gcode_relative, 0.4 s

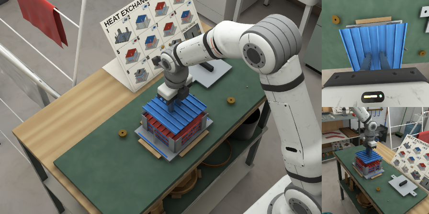R 562 0 1000, 1 0 -100, 8 -100 0, 23. Base. Camera -12 539 2047, 46 -38 -80, -65 -76 -1

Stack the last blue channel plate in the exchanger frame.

G91 G1 X-0.7 Y-0.2 Z-28.2 A0.0 B0.0 C0.0 S13.0
